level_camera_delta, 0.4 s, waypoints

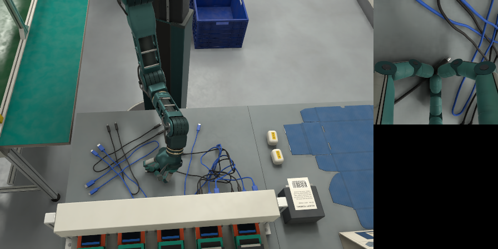R -81 1082 454, -53 85 -4, -50 -27 83, 7, tips 0 -13 136, 11 6 136, -9 5 136. Base. Camera 1086, 4 85 52, 100 -4 0

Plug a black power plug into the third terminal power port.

R499503499500500500493t500506497i494497497m506497495 B500500500
